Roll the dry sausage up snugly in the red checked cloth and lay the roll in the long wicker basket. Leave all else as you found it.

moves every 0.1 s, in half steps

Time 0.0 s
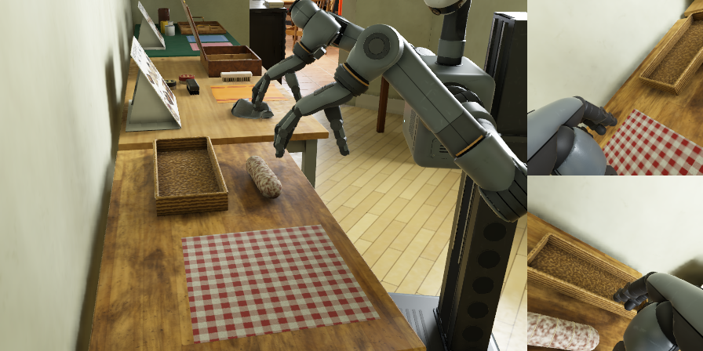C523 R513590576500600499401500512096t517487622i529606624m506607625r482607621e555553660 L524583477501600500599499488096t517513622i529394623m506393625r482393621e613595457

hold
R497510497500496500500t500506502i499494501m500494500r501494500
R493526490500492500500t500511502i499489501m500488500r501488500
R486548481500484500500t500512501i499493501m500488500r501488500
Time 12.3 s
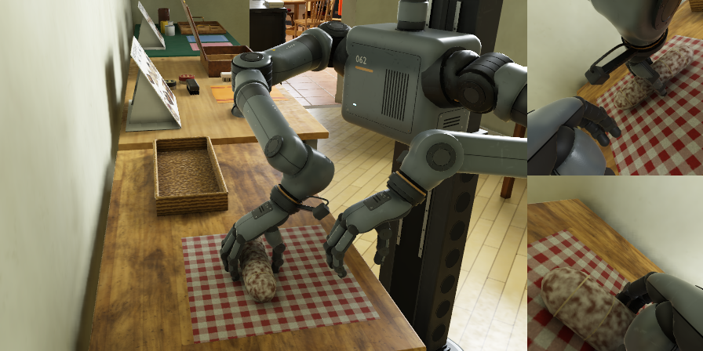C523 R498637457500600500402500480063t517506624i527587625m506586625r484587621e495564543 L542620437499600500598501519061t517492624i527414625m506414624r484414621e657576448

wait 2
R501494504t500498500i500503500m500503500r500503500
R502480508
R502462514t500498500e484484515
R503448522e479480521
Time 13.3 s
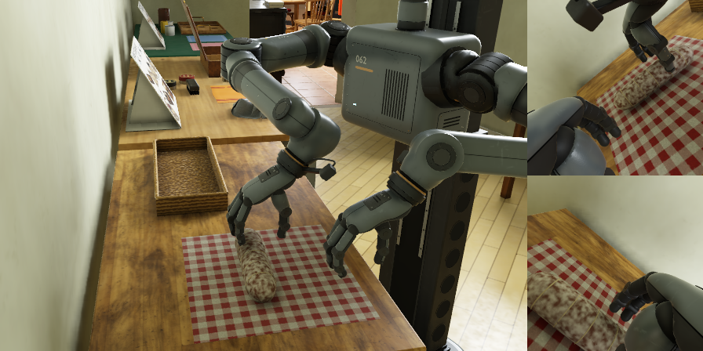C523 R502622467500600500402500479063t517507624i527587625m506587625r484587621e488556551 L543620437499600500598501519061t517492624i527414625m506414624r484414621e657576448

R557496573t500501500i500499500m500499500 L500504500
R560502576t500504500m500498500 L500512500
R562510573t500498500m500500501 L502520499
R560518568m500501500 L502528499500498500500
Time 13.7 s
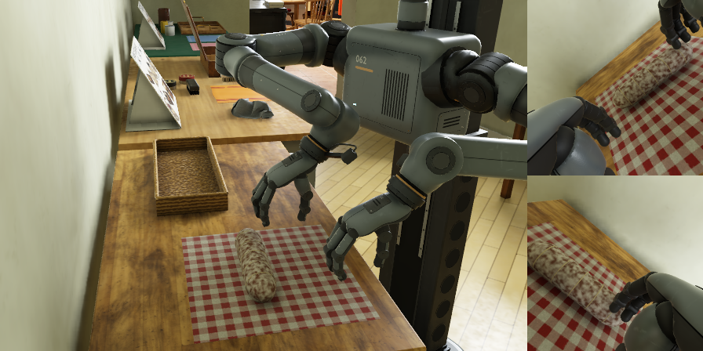C523 R515621483499600499402499480060t517510624i527586625m506586625r484586621e485555555 L543622437499600500598501519061t517492624i527414625m506414624r484414621e657576448

R557528556e504496493 L501536502
R551536543 L501538502
R545542530e514504477 L502538499e499510504
R540546523m500499500e519500471 L502538499e502508506
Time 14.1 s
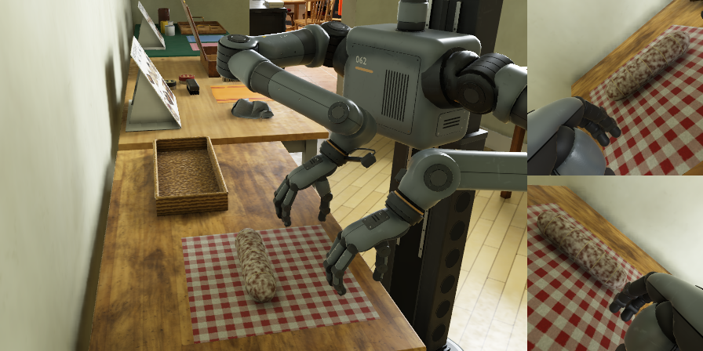C523 R526628493499600500402499480062t517508624i527586625m506587625r484586621e487555553 L543630437499600500598501520061t517492624i527414625m506414624r484414621e657579449

R535542519500500500500e517504474 L502534501
R527532515 L501526502
R517520509 L500516500
hold
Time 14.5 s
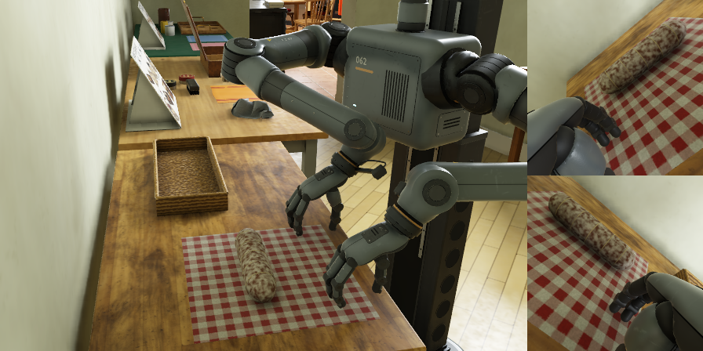C523 R532635496499600500402499480062t517508624i527586625m506586625r484586621e490557549 L543635437499600500598501520061t517492624i527414625m506414624r484414621e657581450

hold
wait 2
R500502500
R500504500
R500504500 L500502500
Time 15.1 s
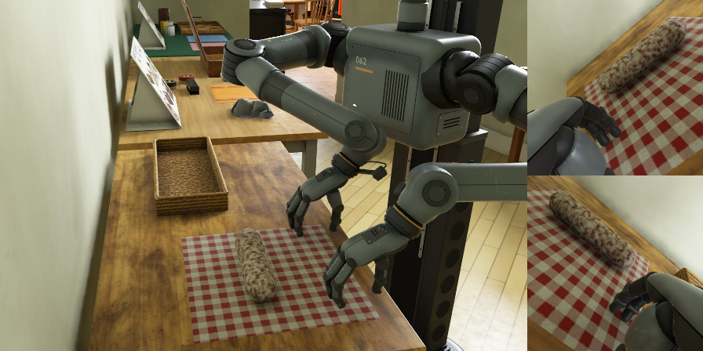C523 R532636496499600500402499480062t517508624i527586625m506586625r484586621e490557549 L543635437499600500598501520061t517492624i527414625m506414624r484414621e657581450

hold
R500502500
hold
hold
R500502500 L496508501
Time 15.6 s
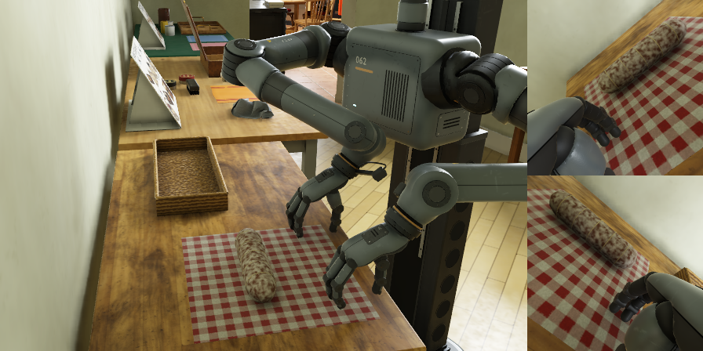C523 R532636496499600500402499480062t517508624i527586625m506586625r484586621e490557549 L543635437499600500598501520061t517492624i527414625m506414624r484414621e657581450

R500506500 L494524500498500501500
R498514501 L493532498
R498518501 L496528499
R500516500 L500522500
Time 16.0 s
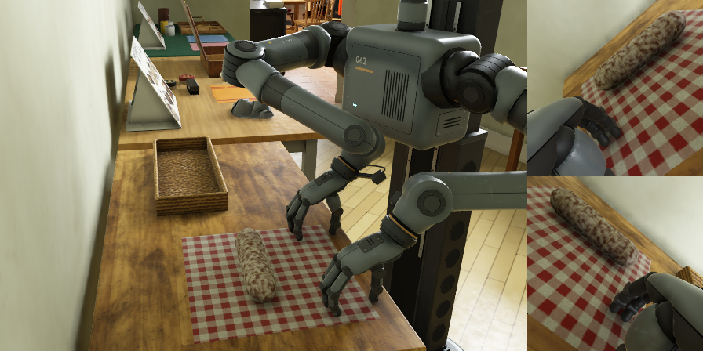C523 R532638496500600499402499480062t517508624i527586625m506586625r484586621e490558548 L542640437499600499598501520063t517494624i527414625m506414624r484414621e655584450

R501516502501500502500 Lt500499500
R500514500
L501518498t501499500
Lt501499500
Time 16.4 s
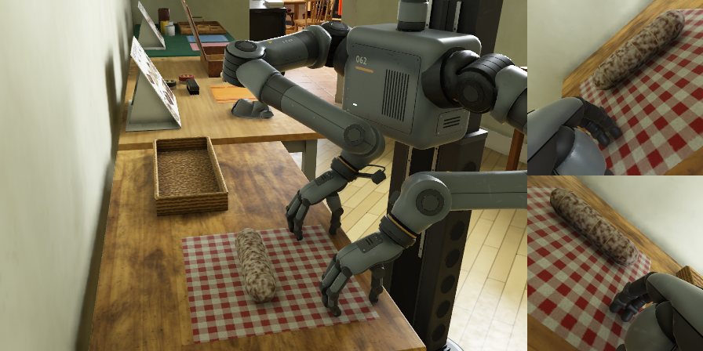C523 R532638496500600499402499481061t517508623i527586625m506586624r484586621e490558548 L542640437500600499598500520062t516493623i527414625m506414624r484414621e655584450

Rt500499500
hold
Rt500502500i500497500m500497500r500497500 Lt501497500r500505500
R496512499t500507500i500498500m500498500r500495500 L499514498t501491500i500503500m500502500r501506500
R493510498t501513500i500495500m500496500 L497514497t501485500i499507500m500504500
R491510498t501522498i499491499m500494499r500496500 L495512497t502476498i499512499m500507499
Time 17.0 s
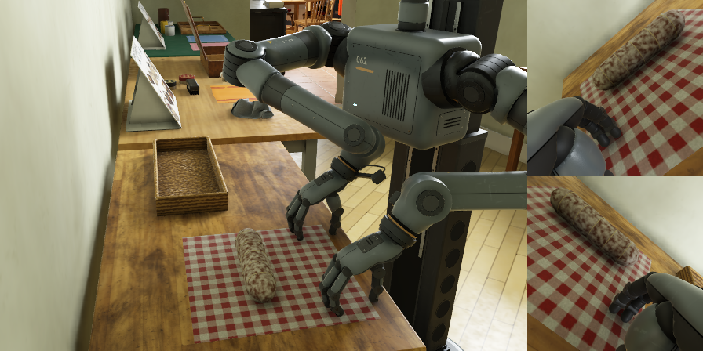C523 R532638496500600499402500480059t517508623i527585625m506584624r484582621e490558549 L542640437500600499598501520060t516493623i527416625m506416624r484419621e655585450

R487510498i499491499 L493512496t502478498r500502500
R487510498t502524496i499489499m500493499r500495500 L491512497t502476496i499511498m500508499r500505500
R487508498t502519497i499490499m500492500r501493500 L489512497t502479496i499511498m500509499r501508500
R489508499t501515497i499490499m500491500r501492500 L491510497i499510499m500509500r501508500
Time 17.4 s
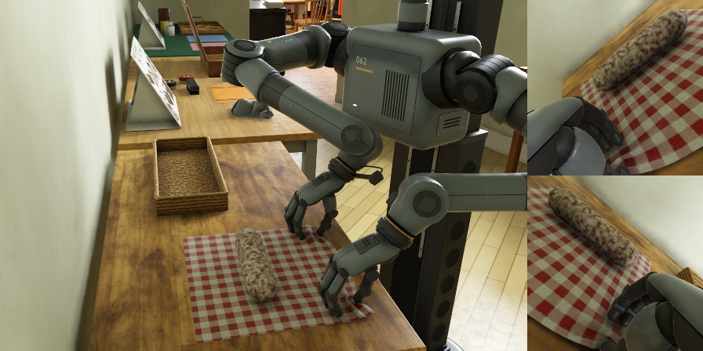C523 R530638495499600499402499480023t518534620i526572624m506576623r485577621e489558549 L540640437499600499598501520022t518467620i526430623m506426623r485424621e653586449

R492508500t501510497i499490498m500491499r501492500 L495510497t501490498i499509499m500508500r501508500
R494508500t500504499i500494499m500493499r501492500 L498510499t500497500i500505500r501507500
R496508499i500496500m500495500r501494500 L498512499i500504500m500504500r501506500
R496508499t499498502r500495500 L498512499t499503502i500502501m500503501r501506500
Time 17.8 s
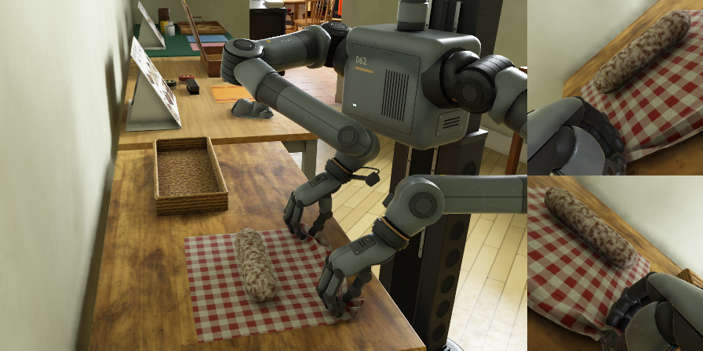C523 R528638495498600499402498481007t519541619i525564622m506566623r486567621e489557550 L538640436498600499598502520006t518459619i525438622m506434623r486433621e652587449

R494510500t500505499i500495500m500496500r500497500 L498512499t500499500i500503500m500503500
R494510500t500505499m500496500r500497500 L497514497t500500501m500503501r500504500
R494510500t501509497i500495499m500496500r500497500 L495514497t501492498i500504499m500504500r500503500
R494510500t500508497i500495499m500496500r500496500 L497512497501500498500i500504500r500503500
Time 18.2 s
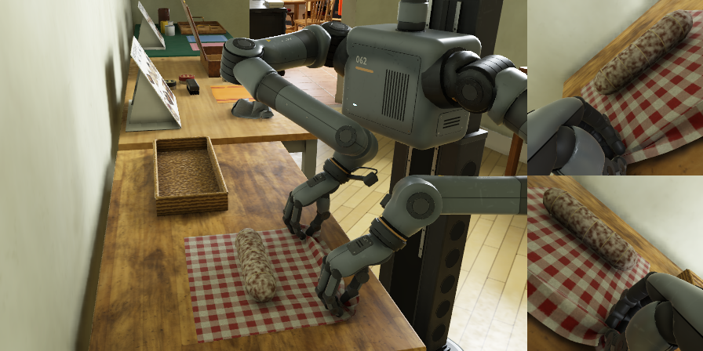C523 R527639495498600499402498481000t518544619i525560622m506562622r486563621e489557550 L537640436498600499598502520001t518459620i525442622m506439623r486438621e651587449

R492510500t501508498i500495499m500496500 L495512497t501490496i500505499m500504499r500503500
R491510498t501508497i500494499 L495512497t501490496i500506499r500503500
R489510499t501509497m500496500r500498500 L495514497t501489495i499506498m500504499
R489510499t501510496i499492498m500496499r500497500 L493514496t501488495r500502500
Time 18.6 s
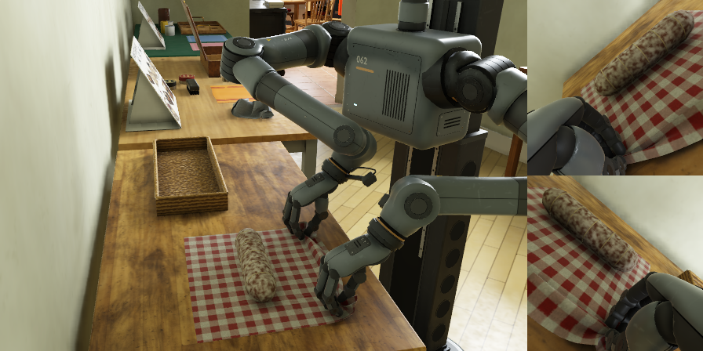C523 R526638495498600499402498480000t518544619i525559623m506559623r486560621e488557551 L536640436498600499598502520000t518458620i524443622m506441622r486442621e650588448

R489510499 L493512496i499507498
R487510500t501511496m500496499 L493512496m500503499
R489510499r500499500 L495514497r500501500
Lt501487495m500504499
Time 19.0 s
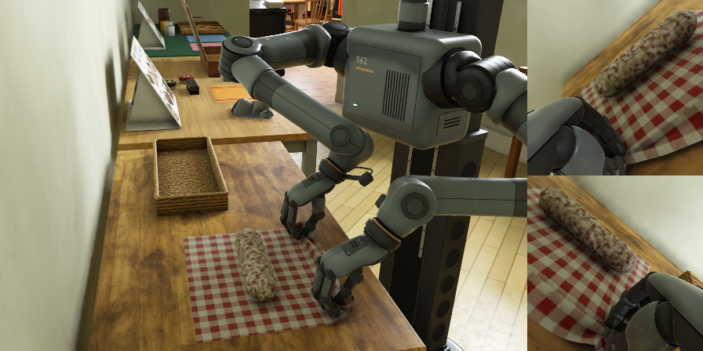C523 R525638494498600499402498480000t518544620i525559623m506558623r486558621e488556552 L535640436498600499598502520000t518458620i524444622m506442623r487443621e649589448

Rt501512495i499491497r500499500
Rm500496498r500499500 Li499507498r500501500
R496512499 Lt501486495m500504499
Li499508498
Lm500504499r500501500
R493506498 L497508497t501485494m500505498
R489496497 L493498496i499509497r500502500
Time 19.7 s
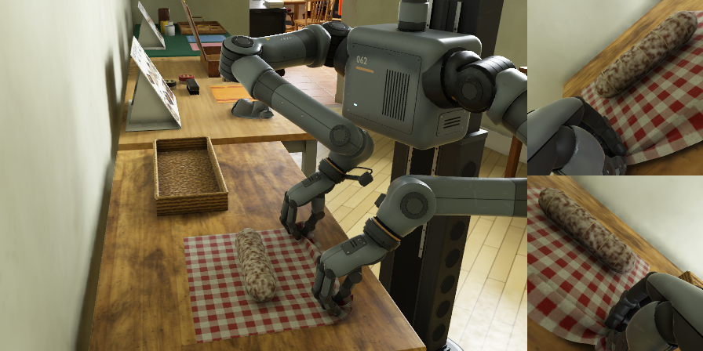C523 R524638494498600499402498480000t518544620i525559623m506559623r487556621e487556552 L535640436498600499598502520000t518458621i524444623m506443623r487445621e648589447

R482480495 L488482495m500505498
R478462496m500495498 L484464496t502486494m500506498
R474454497r500499500 L480452498t502488495i499507497r500501500
R472452496 L474450497500502500500i499508497
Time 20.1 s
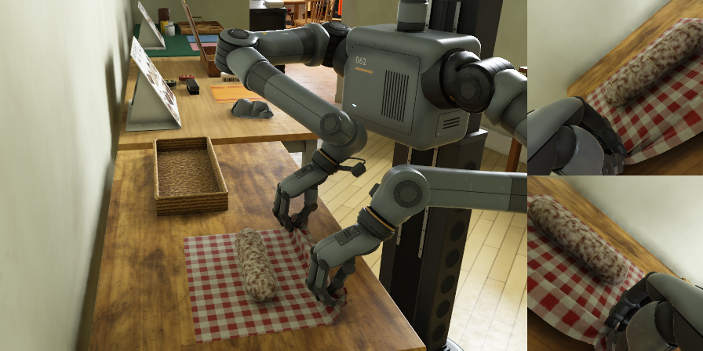C523 R520631493498600499402498480000t518545620i525560623m506558623r487556621e485551555 L531633435499600499598501520000t517454620i524446623m506443624r487446621e645587445

R462456493501500496500t502512495 L463454495501502498500
R450458488503500491500 L452458492503500491500m500506498r500501500
R440462487504500486500 L441462491504500486500
R434466489504500484500 L434466491504500484500t502487494i499509496
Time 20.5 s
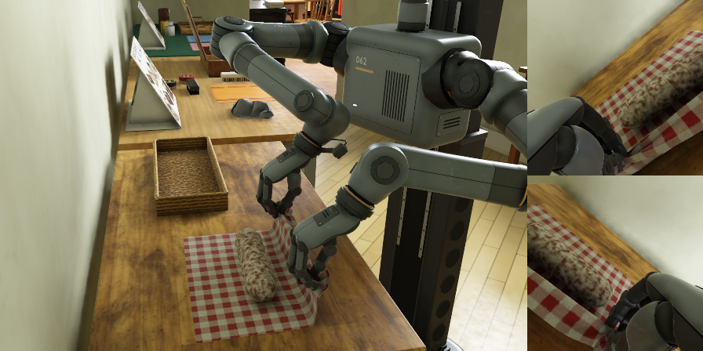C523 R510622491504600501402505480000t518545620i525560624m506558623r487556621e482546563 L522624433505600501598495520000t517454620i524446623m506443624r487447621e633585438

R432476489505502482500 L432474489505502482500
R433486487506502477500 L434486491506502477500m500506497
R438498487506500473500 L438498489505500474500
R442508488505500469500 L441508491505500469500
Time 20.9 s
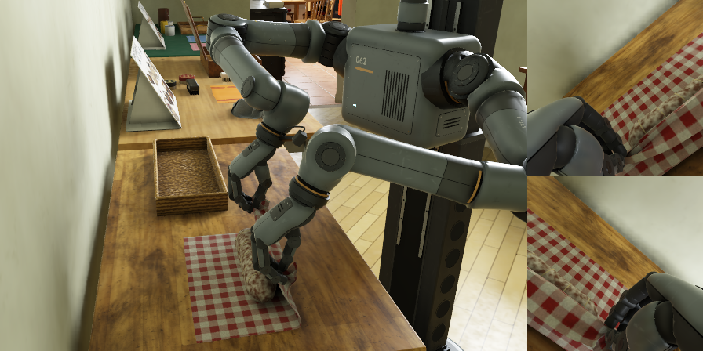C523 R497618489521598506404521481000t518545620i525560624m506558623r487556621e478546572 L509621430522598505596478519000t517454620i524446623m506443624r487448621e610585434

R447518491505500467500 L448516493505502467500
R454526493505500467500 L455524495505502469500
R461532495505500469500 L461530497506500471500
R469536495504500472500 L468536497506500471500
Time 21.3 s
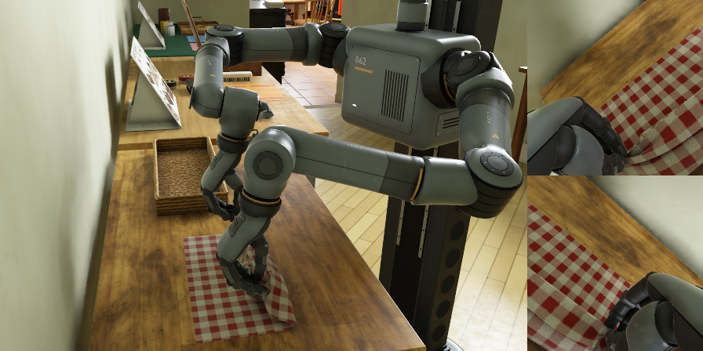C523 R487623487544589510412545483000t518545620i525560624m506558623r487556621e477553574 L499625428544589509588455517000t517454620i524446623m506443624r487448621e588582436

R478536496505502475500i499490497 L476536497505500475500
R483530499504502480500 L482530497503500482500
R491520498500500487500 L491520498501500489500
Rt502513495i499490496
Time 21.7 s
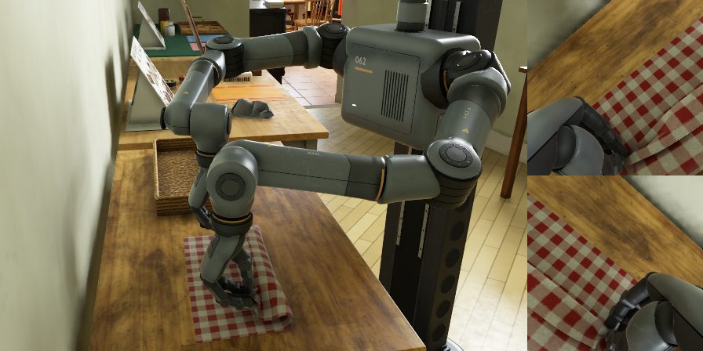C523 R483628486557581512420558484000t517544620i525559624m506558623r487556621e478559573 L496630428557582512580442516000t517454620i524446623m506443624r487448621e576581441

R500502500500500500500 L500502500
Ri499489496m500495498
Rr500499500
Rm500494498
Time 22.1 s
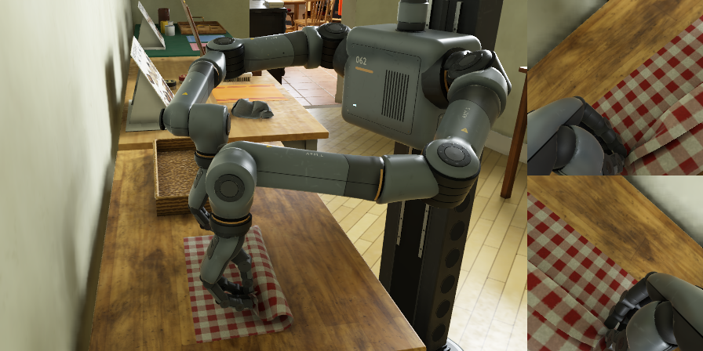C523 R484629486557581512420558484000t517545620i525560624m506559624r487555621e478560573 L496631428557582512580442516000t517454620i524446623m506443624r487448621e575581441

hold
Rt502513494
hold
Ri499488496
R498506501 L500506500
R498512501 L498510501
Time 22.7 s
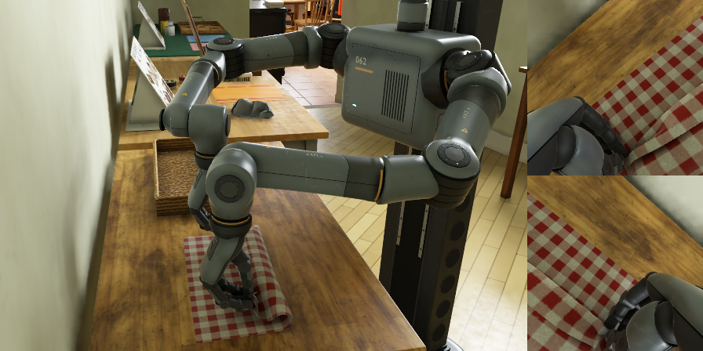C523 R483629486557581512420558484000t517545621i525560624m506558624r487555621e478560573 L496631427556582512580442516000t517454620i524446623m506443624r487448621e575581441

R498514501t502514494m500494498 L496514501
R498514499 L496516499
R498510499t501507497i499493497m500498499r500503500 L498512499499502498500t502494497i500504498m500502498r500496500
R498506501t500491502i500504500m500508500r499512501 Lt500510502i501492501m500492500r499492500
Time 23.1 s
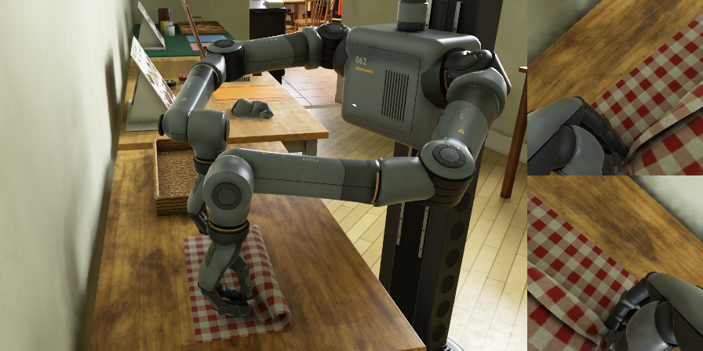C523 R483632486557581512420558484000t517544621i525560624m506558624r487556621e478561572 L495634427557581511580442516000t517454620i524445623m506443624r487446621e574582442

R492502500t499477503i501513500m500514500r499516500 L494502500500500500500t500525503i501484501m500486500r498480500
R487502498t499474503i502516501m500515500 L487502500t500527504i502483501m500485501r499485500
R484502496m500511500r499510499 L483502499i501487501m500488501
R482502497t500498500i500498500m500499500r500499500 L480502498t500502500i500500501m500501500r500500499
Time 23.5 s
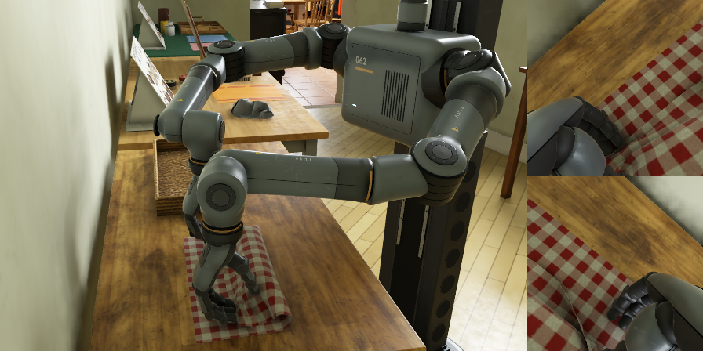C523 R480632486557581512420558484037t517520624i526574625m506574624r485572621e478561572 L492634427557581512580442516036t517480624i526427625m506427625r485430621e571581444

R486484496499500511500t500498500i500501500m500501500r500503500 L486486489t500502500i500498500m500498500r500496500
R494460495495500525500t500494500i501506500m500506500r499508500 L493466483t500506500i501493500m500493500r499490500
R500444494493500531500t500486500i501514500m500514500r499513500 L500452479t500514500i501486500m500486500r499487500
R504442493493500533500t500483500i502516500m500517500r499515500 L502448479t500517500i502483500m500483500r499485500
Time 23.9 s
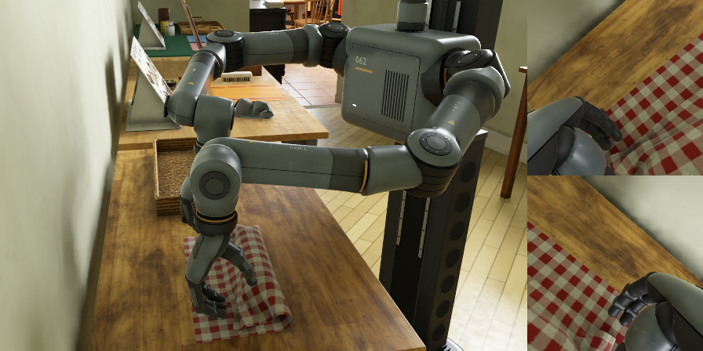C523 R478624484542590509411543483053t517512624i527582625m506582624r484581621e478555573 L491626423557581512580442516052t517487624i527418625m506418625r484419621e568577444

R509450489493500538500t500486500i501513500m500513500r499513500 L504452478t500514500i501487500m500487500r499487500
R520458482492498542500 L509456474
R535474471491498547500 L532462467498500513500
R551492460492500548500 L557468462494500529500
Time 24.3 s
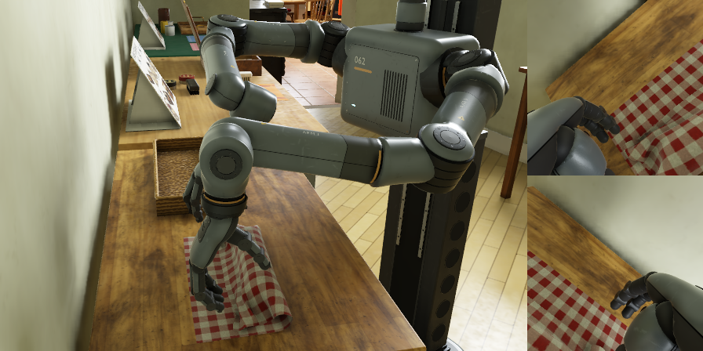C523 R482617480511599502403511481074t516501624i528592625m506592624r483592621e479545569 L494617418552585510583447516074t517499624i528408625m506408625r483408621e572574441

R563504452492500548500 L580478459494498535500
R567510451492500548500 L588486459494498535500e647516462
R563516454492500548500 L587490463492500536500
R561516454490498549500 L584492466492500536500
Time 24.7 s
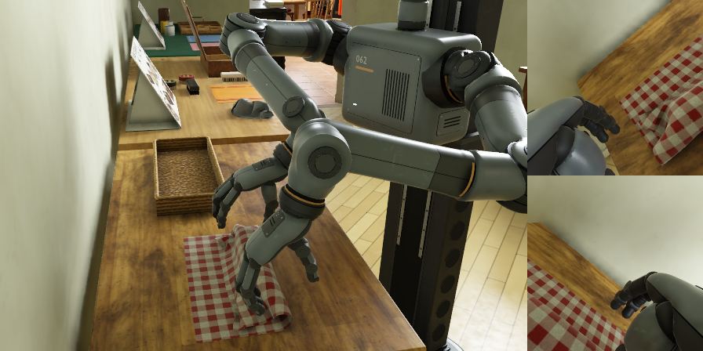C523 R495619469475597496405475481074t516501624i528592625m506592624r483592621e489543550 L512615409527596505594473519074t517499624i528408625m506408625r483408621e603578432

R561516454490498549500 L582492467494500535500
R560514455489500547500 L579492466496500535500
R551514462491500540500 L569496471496500528500
R539512469495498531500 L554498479496500520500
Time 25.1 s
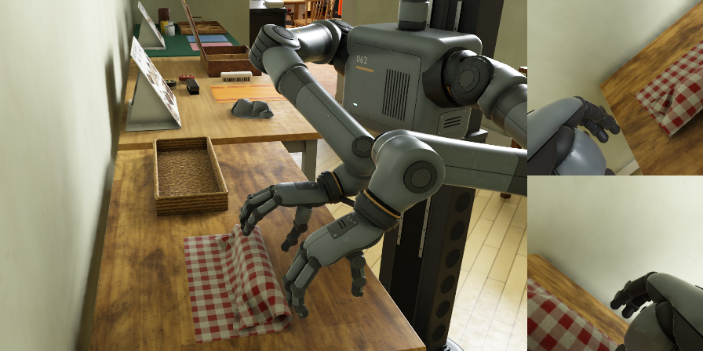C523 R506621460446584490418445483074t516501624i528592625m506592624r483592621e507548532 L527613403503600500598497519074t517499624i528408625m506408625r483408621e630577435

R520508483497498518500 L530498489497500511500e548488513
Re510510493
hold
R499502502
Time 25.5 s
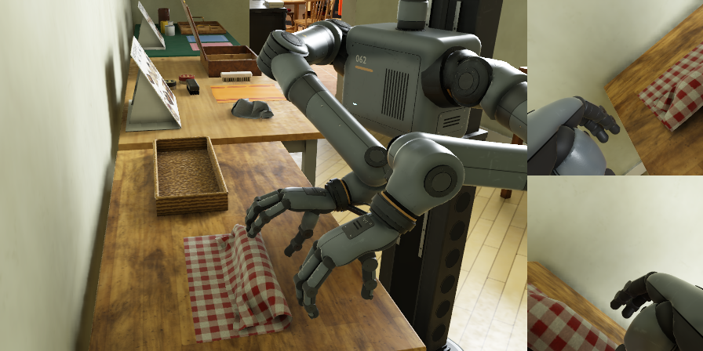C523 R507622459442581489421441484074t516501624i528592625m506592624r483592621e512550529 L529613402500600500598500519074t517499624i528408625m506408625r483408621e636575436

hold
R502500499 L502502499
hold
L502502501
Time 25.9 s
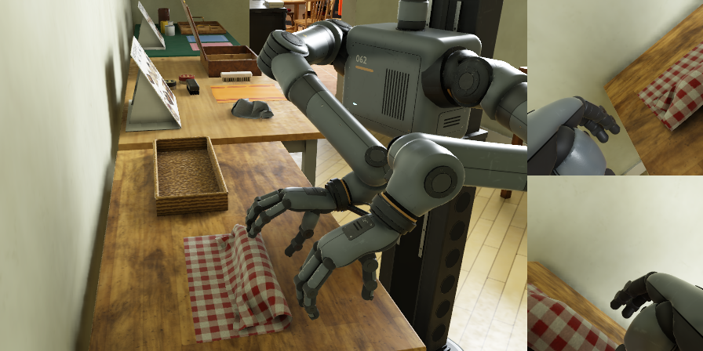C523 R507622458442581489421441483074t516501624i528592625m506592624r483592621e512550529 L529613402500600500598500519074t517499624i528408625m506408625r483408621e636575436

hold
hold
hold
R491512498t500503500i500497500m500497500r500497500e490518503
R480524498t500505500m500498500e487526506
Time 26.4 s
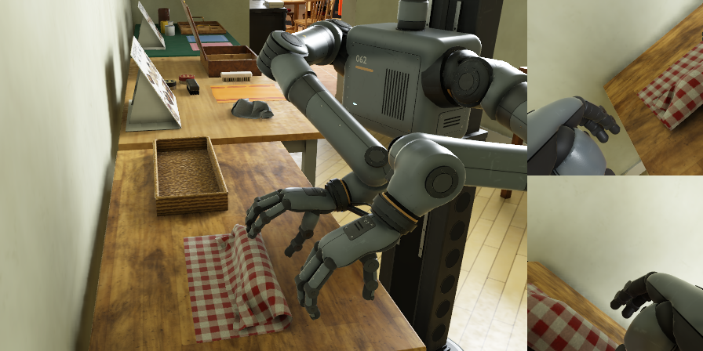C523 R506623458442581489421441483073t516502624i528591625m506591624r483591621e511551529 L529613402500600500598500519074t517499624i528408625m506408625r483408621e636575436

R477530499498502501500t500501500i500498500m500498500r500498500e488530508
R479528498t500503500i500498500m500499500r500496500e492526507
R482524497t501509500i500495500m500496500r501494500
R487520498t500504500m500495500r500496500
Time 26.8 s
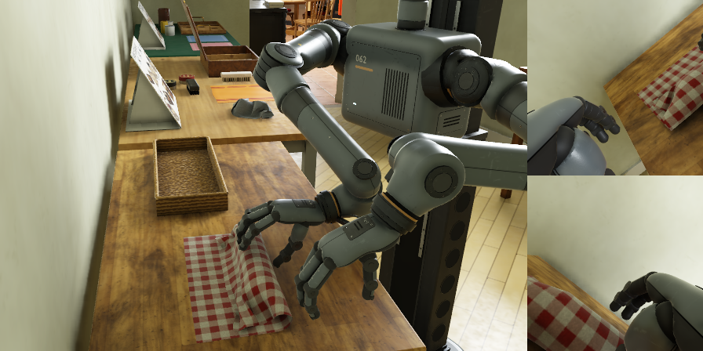C523 R502629458442581489421441485065t517507624i527588625m506589624r484586621e510557530 L529613402500600500598500519074t517499624i528408625m506408625r483408621e636575436

R491514498t500507500i499491500m500490500r501493500 L500502500
R491512498t500510500i499488500m500488500r501489500e493514506
Rt500511500i499488500m500488500r501488500e492514507
R494504500501500496500t500510500i500495500m500493500r500495500
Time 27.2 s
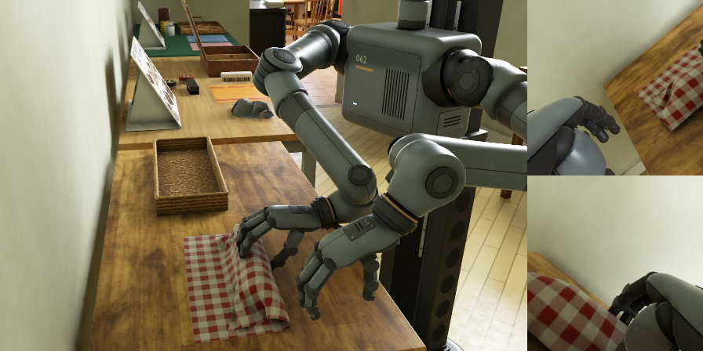C523 R500631457442581489421441485050t517512624i526579625m506578625r485575621e509560531 L529613402500600500598500519074t517499624i528408625m506408625r483408621e636575436

R494502500503500482500t500499500i500499500m500499500r500497500e484478509
R489500499507500467500t501508499i500495499m500497499r500497500e475458514
R487500500509500453500t501516498i499490499m500495499r500496500e460464527
R487498500510500445500t500501500i500497500m500497500r500497500
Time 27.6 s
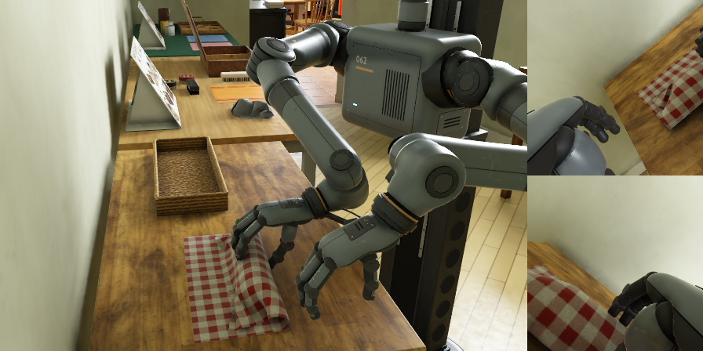C523 R499630457460591492410459483050t517511624i526578625m506578625r485574622e504554534 L529613402500600500598500519074t517499624i528408625m506408625r483408621e636576436

R487502500513500440500t500504500m500498500
R487508498514500435500t500508499i500495499m500497499r500497499
R487510498513500433500t500510499i499494499
R489510497511500434500t500511499i499493499m500496499r500498499
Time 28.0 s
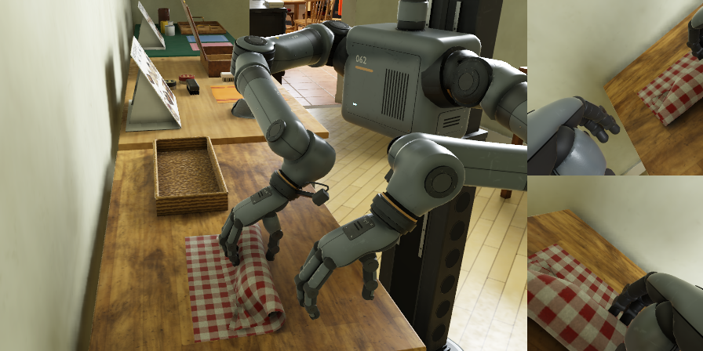C523 R497629457503600501402503481050t517511624i526578625m506577624r485574621e495555543 L529613402500600500598500519074t517499624i528408625m506408625r483408621e636576436

R491510498511500438500t501513499
R491512498509498441500t501514499i499492500m500496500
R493514498509498447500t501515498i499491499r500499500
R496514499508500456500t501516498m500495499
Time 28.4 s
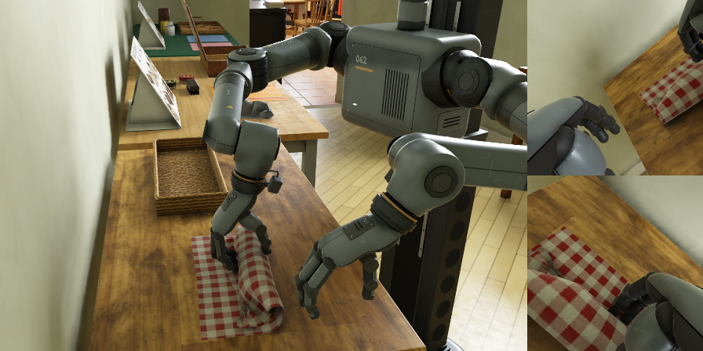C523 R495630456543590508412544482050t516511624i526578625m506577625r485574621e493562545 L529613402500600500598500519074t517499624i528408625m506408625r483408621e636575436

R500512500505500474500t501517498i499490499
Rt502518498
R504504501501500498500t501512499i500495499m500499499r500503500
Rt501502500i500504500m500507500r499510501
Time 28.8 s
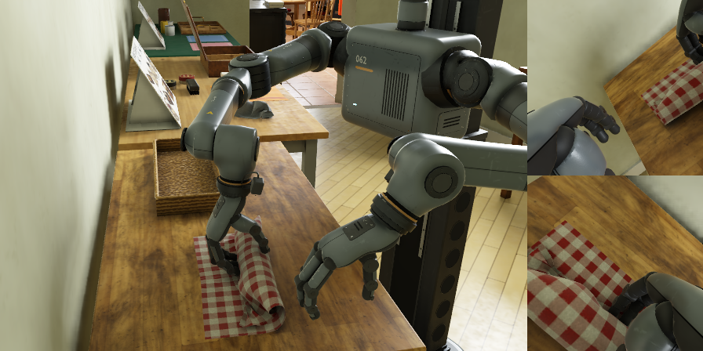C523 R495630456553584510417554484049t516511623i526578625m506577624r485574621e494565544 L529613402500600500598500519074t517499624i528408625m506408625r483408621e636575436

Rt501494500i501510500m500511500r499514500
Rt501492500i501511500m500511500r499512500
Rt500492500
Rt500497500i500503500
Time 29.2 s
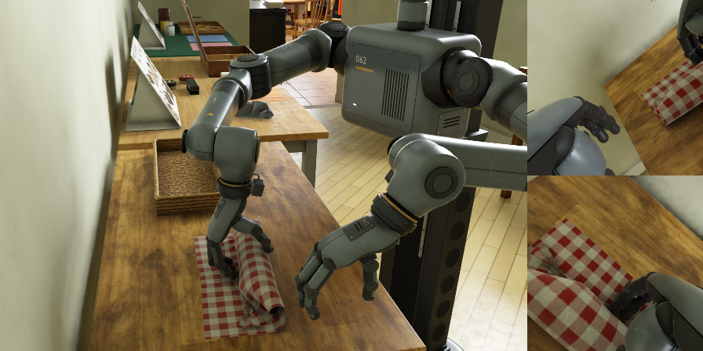C523 R495631456553584510418554484067t517505623i527589625m506589624r484589621e494565544 L529613402500600500598500519074t517499624i528408625m506408625r483408621e636575436

hold
hold
R500498500
R498496499
R496490499498500507500
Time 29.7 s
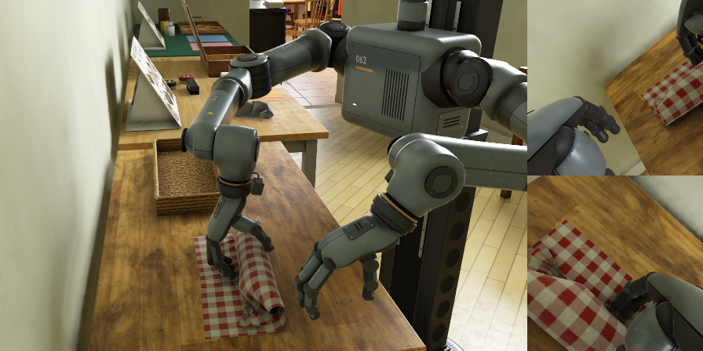C523 R495630456553584510417554484068t517504623i527589625m506589624r484589621e494565544 L529613402500600500598500519074t517499624i528408625m506408625r483408621e636575436

R496484499497500518500
R502480501493500531500
R511482503490500545500
R518488505490500555500
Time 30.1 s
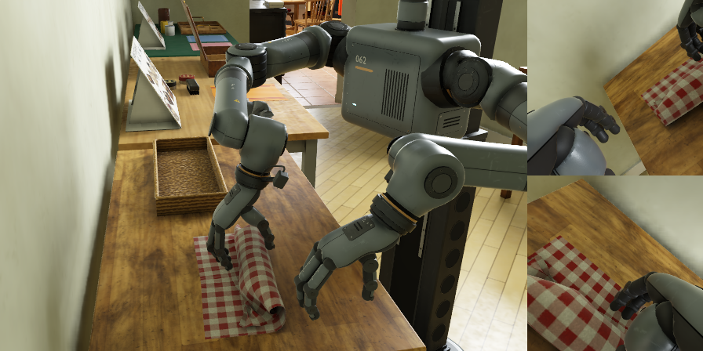C523 R495627456529596505406529482068t517504623i527589625m506589624r484589621e492559546 L529613402500600500598500519074t517499624i528408625m506408625r483408621e636575436

R522492504489500562500e510462484
R526494505489498566500e524468470
R528498504487498569500
R528502504487500569500
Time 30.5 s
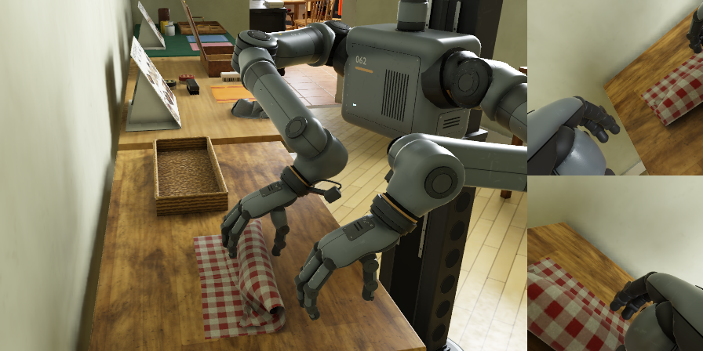C523 R499626457480598496404480481068t517504623i527589625m506589624r484589621e497551541 L529613402500600500598500519074t517499624i528408625m506408625r483408621e636576436

R528506504487500567500
R524506503489500560500
R520508502492500548500e554526463 Le500498500
R511506503494500529500e528524481
